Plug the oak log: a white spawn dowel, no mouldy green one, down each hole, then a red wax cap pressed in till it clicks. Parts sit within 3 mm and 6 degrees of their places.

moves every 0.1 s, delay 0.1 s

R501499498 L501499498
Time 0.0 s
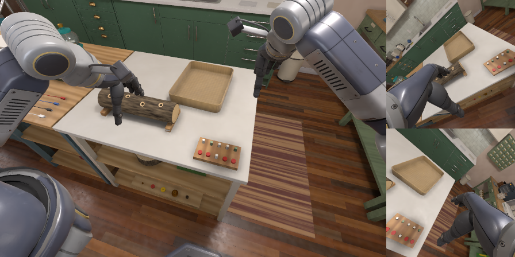C550 R550575359500600500528500596096t515488623i521606624m504606625r487607622l472604602e597559288 L459580339500600500472500404096t515512623i521394624m504394625r487393622l472396602e389571291

hold
Li501500500r500511501l500502501
Li502500500m501500500r500542494l502524507
Lm502500500r502564467l506554496
Li502500500r503553448l507562468
Lr502525453l504539454
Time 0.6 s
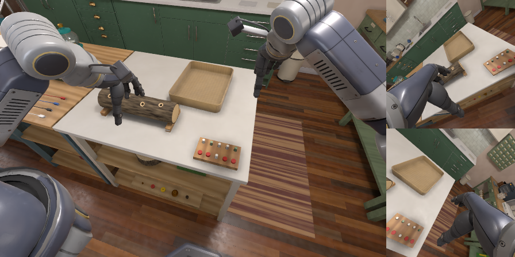C550 R550575359500600500528500596096t515488623i521606624m504606625r487607622l472604602e597559288 L459580338500600500472500404096t515512623i523395624m505394625r488435615l474421609e389571291

Lr501504475l502513465
Ll501500485
Lt500499500i500501500m500501500r500500497l501500493
R504500493 L507505502500501500500t500491501i500512501m500509500
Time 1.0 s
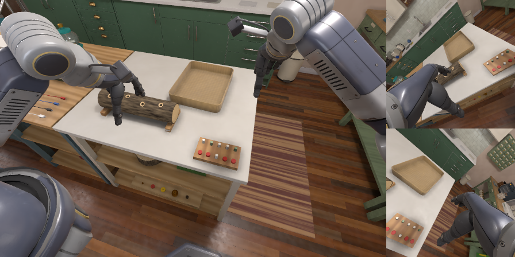C550 R550575359500600500528500596096t515488623i521606624m504606625r487607622l472604602e597559288 L459580338500600500472500404096t515512623i524395624m506394625r490460568l479461564e389571291

R510500485 L517513507500502500500t500489501i500515501m500512500
R517500476 L528521512500503500500t500485501i500513500m500512500
R522499469 L536528515501505500500t500487500i500511500m500512500
R525499466e525507478 L539532517501506500500t500487500i500512500m500512500
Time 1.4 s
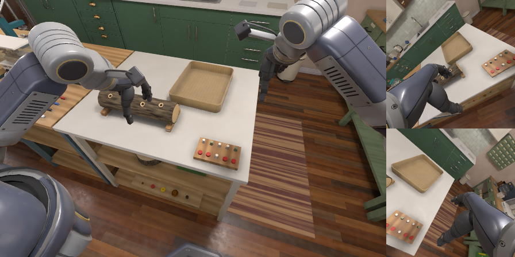C550 R554575353500600500528500596096t515488623i521606624m504606625r487607622l472604602e602561285 L466586342500600499469499405079t515501624i524409625m506405625r490460566l479461559e393573296

R524499465e528498473 L539533517501505500500t500486500i500513500m500512500
R523499465e531490467 L538534517501505500500t500487500i500512500m500512500
R523499465e530487465 L537535516501505500500t500489500i500511500m500512500
R523500465e526489463 L536536516500505500500t500491500i500505500m500512500
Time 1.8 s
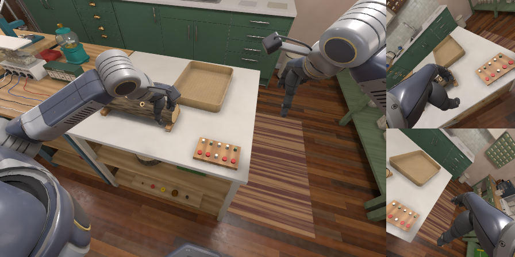C550 R565575336500600500528500596096t515488623i521606624m504606625r487607622l472604602e617559269 L484602351499600499461499408045t515483624i524425625m506421625r490460566l479461559e404580308

R523500465e523491461 L535537517500505499500t500498500i500504500m500505500
R523500465e520500462 L534539516501505499500t500498500i500502500m500504500
R523499465e517504462 L533540515501506500500t500499500
R523499466e516499456 L530541514501506500500t501489498i499506499m500506498r500499498l500499498
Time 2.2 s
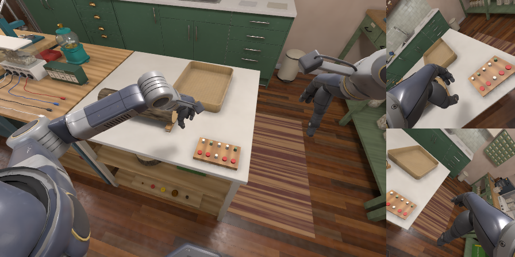C550 R575575321500600500528500596096t515488623i521606624m504606625r487607622l472604602e626558251 L500620358499600499453499412033t515478624i524431625m506430625r490460566l479461559e415587313

R523500466e513500455 L527544513501505499500t500497500i500502500m500502500r500499500l500499500
R521499467e508508460 L523544511501505499500t501490498i500505499m500505499r500499498l500500499e512512502
R519499470e505513465 L517542509501504499500t499504501i500497501m501498501r500500501l500500501e516516500
R516499475e502511471 L511536506501503500500i500497500e513517497
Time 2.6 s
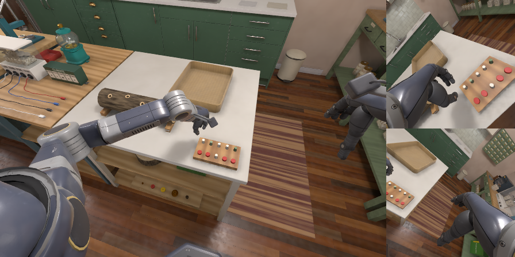C550 R584576309500600500528500596096t515488623i521606624m504606625r487607622l472604602e629559237 L510637363500600499447499415023t516472624i524434625m506433625r490459565l479460559e421591315

R512500481e501504475 L505528502
R506500489e501499483 L501516501
R502499495e500497493 L499506500
hold
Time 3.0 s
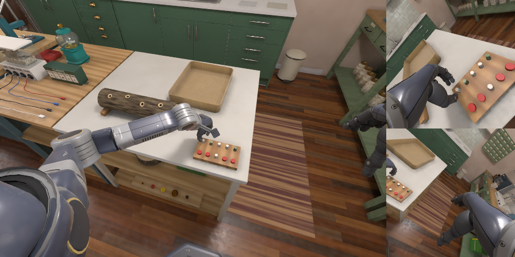C550 R589575300500600500528500596096t515488623i521606624m504606625r487607622l472604602e630561225 L514649365499600500444500417029t515475624i524431625m507432625r490460566l478460559e425597314

hold
hold
hold
hold
R498499498 L499498499
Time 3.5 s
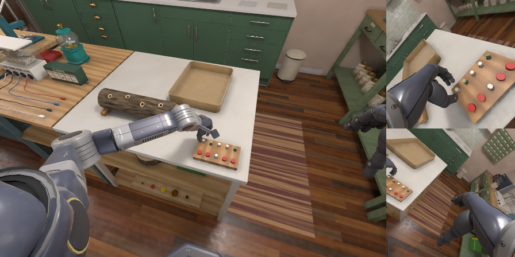C550 R590576300500600500528500596096t515488623i521606624m504606625r487607622l472604602e630562225 L513650365499600500445500417029t515475625i524431625m507432625r490460566l478460559e425597313

hold
hold
R499499499 L499501499t500498500m500501500
L499509499t500494500i500504500m500505500
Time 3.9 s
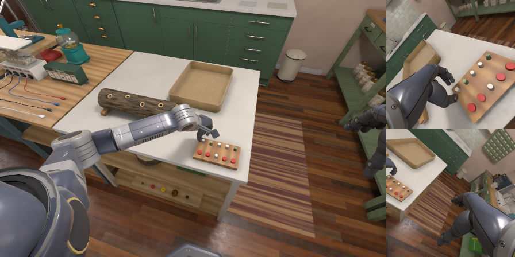C550 R589576300500600500528500596096t515488623i521606624m504606625r487607622l472604602e630561225 L513650365500600500445500417029t515475625i524431625m507432625r490460566l478460559e425597313

L500516500
L500516500t500494500m500505500
L500511499t500495500i500504500m500505500
L500505499t500495500i500504500m500505500
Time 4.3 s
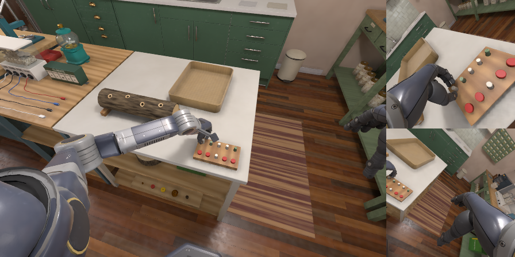C550 R589576300500600500528500596096t515488623i521606624m504606625r487607622l472604602e630561225 L513656365499600500445500417016t515468625i524435625m507438625r490460566l478460559e426600312

Lt500495500i500504500m500505500
L499500499t500495500i500504500m500505500
Lt500495500i500504500m500505500
Lt500495500i500504500m500506500
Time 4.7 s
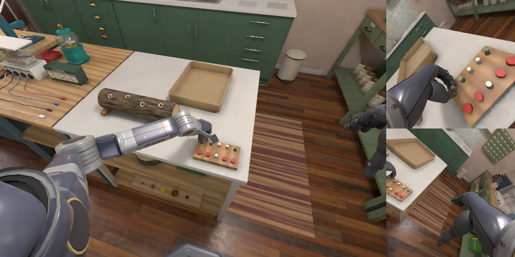C550 R589576300500600500528500596096t515488623i521606624m504606625r487607622l472604602e630561225 L513657365499600500445500417007t515463625i524440625m507443626r490460566l478460559e426600312

Lt500500499i500505500m499500499
Lt500495498i500501499m499502498
L499498499t501489496i499503498m499504497r500500498l501500499
L499491499t501485495i499504498m500507497r500500497l501500497
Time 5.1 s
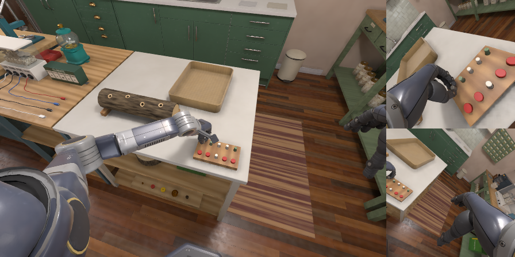C550 R589576300500600500528500596096t515488623i521606624m504606625r487607622l472604602e630561225 L513657365499600500445500417005t515463625i524442625m506444625r490460566l478460559e426600312

L498482500500499499500t501489497m500505499
L493476503501497499500t501491497r500500497e494490505
L486473508501495499500i498507498m500502500r500500497l500500498
L475471515502490498500i498508497m500501499l500500498
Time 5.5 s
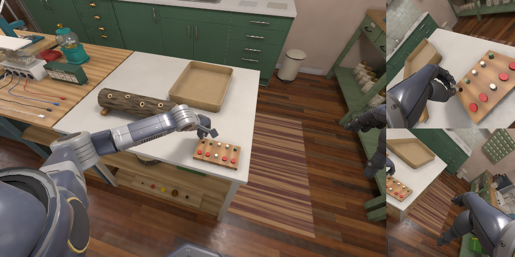C550 R589575300500600500528500596096t515488623i521606624m504606625r487607622l472604602e630561225 L511648366500600501447501415001t515460624i524440626m506448625r490460562l479460556e424598313

L465470521504485496500r500500497l500499498
L459473524505482496500e482496490
L458476525505482496500r500499497l500499498e484495492
L458478526505482496500e487497492
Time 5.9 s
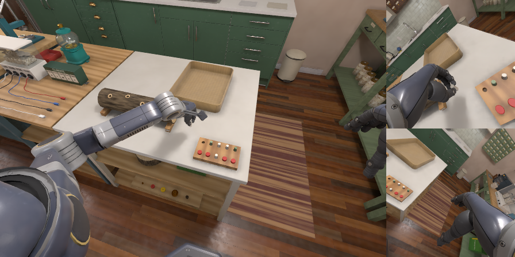C550 R589575300500600500528500596096t515488623i521606624m504606625r487607622l472604602e630561225 L494635378505599509471510405001t515460624i524441625m506448624r490460559l479459554e415595309

L458480527505482496500e490499493
L457483528505482497500t500492497r500499498l500499498e491498494
L457486527504482497500e493499495
L459489527504483497500m500500501e496500497
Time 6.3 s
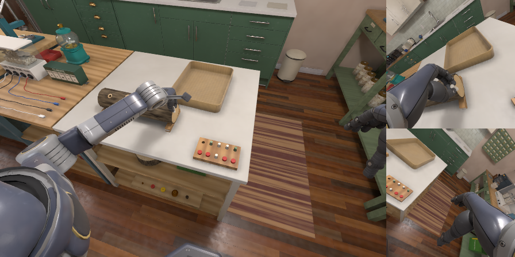C550 R589575300500600500528500596096t515488623i521606624m504606625r487607622l472604602e630561225 L476627391507598517499517401001t515460624i524441625m506448624r490458557l478458551e411594306

L464494525504486497500r499499499e498500498
L474501519503490498500e500501499
L484505513502494499500e501502500
L493504506
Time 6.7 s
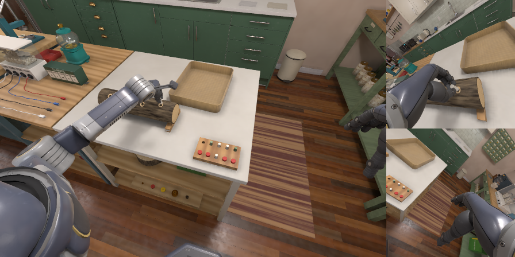C550 R589575300500600500528500596096t515488623i521606624m504606625r487607622l472604602e630561225 L465627399508597522515521403001t515460624i524441625m506447625r490458556l478458551e411594305

R500499499
hold
L500500498
L500501498501500500500
L500502498503499500500
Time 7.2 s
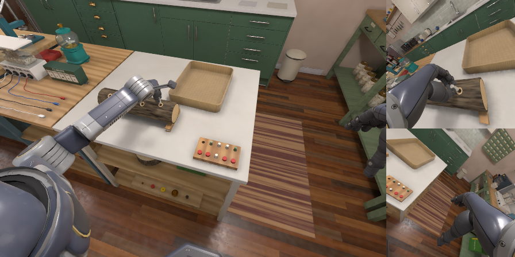C550 R589575300500600500528500596096t515488623i521606624m504606625r487607622l472604602e630561225 L464627400508597523516521404001t515460624i524441625m506447625r490458556l478458551e411595305

L500504497505499501500
L500505497505500501500
L500505497505500501500
L501505497505499501500
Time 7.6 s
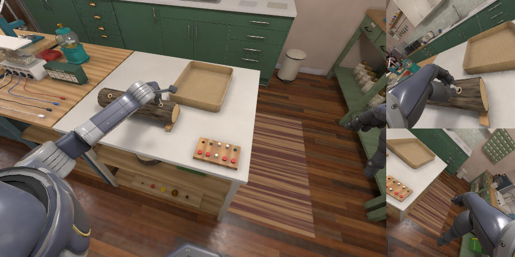C550 R589575300500600500528500596096t515488623i521606624m504606625r487607622l472604602e630561225 L464629400507596528516527405001t515460624i524441625m506447625r490458556l478458551e411598303

L501505498
L500505500
L500505501
L501505500
